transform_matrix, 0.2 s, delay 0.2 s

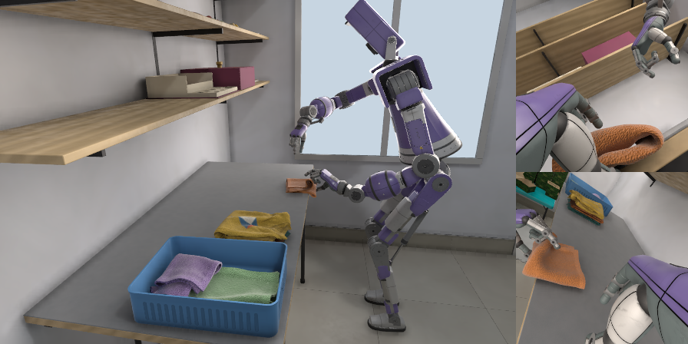R 478 -71 123, 6 12 -99, 41 90 14, 27, tips 14 18 124, 15 77 126, 7 43 75, -10 40 66. L 402 126 31, 88 -26 -41, -39 11 -91, 39, tips 15 -9 124, 15 -83 125, 6 -43 74, -10 -40 66. Base. Camera 315 1580 569, 21 -92 -32, -98 -21 -3
right matrix: -0.912 0.407 0.056 0.478 0.411 0.903 0.123 -0.071 -0.001 0.135 -0.991 0.123; gripper: 0.027; thumb: 0.014 0.018 0.124; index: 0.015 0.077 0.126; middle: 0.007 0.043 0.075; ring: -0.010 0.040 0.066
left matrix: -0.283 -0.389 0.877 0.402 -0.959 0.113 -0.259 0.126 0.001 -0.914 -0.405 0.031; gripper: 0.039; thumb: 0.015 -0.009 0.124; index: 0.015 -0.083 0.125; middle: 0.006 -0.043 0.074; ring: -0.010 -0.040 0.066
base: 0.000 0.000 0.000

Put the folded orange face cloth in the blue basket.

right matrix: -0.912 0.407 0.057 0.478 0.411 0.903 0.123 -0.071 -0.001 0.135 -0.991 0.123; thumb: 0.015 0.017 0.124
left matrix: -0.283 -0.456 0.844 0.401 -0.959 0.134 -0.249 0.127 0.000 -0.880 -0.475 0.029; gripper: 0.024; thumb: 0.015 -0.021 0.124; index: 0.015 -0.076 0.125; middle: 0.006 -0.043 0.075
